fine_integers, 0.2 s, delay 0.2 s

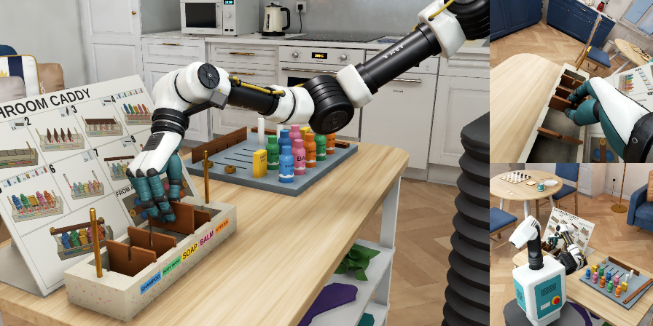R 582 -483 80, 2 26 -97, 99 16 6, 0, tips 14 39 124, 23 53 126, 7 54 125, -10 44 55, -22 42 50. Base. Camera 1083 121 429, -72 -62 -32, -65 76 -1
58179,-48325,7962,-19177,-22671,-3117,0,1414,3905,12380,2316,5280,12587,700,5414,12488,-1000,4357,5548,-2200,4181,5035,0,0,0

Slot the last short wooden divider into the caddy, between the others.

58237,-48436,7598,-19167,-22676,-3139,0,1808,6077,11492,2037,3961,12006,580,4509,12006,-1016,4362,5546,-2123,4091,5091,-1,3,5
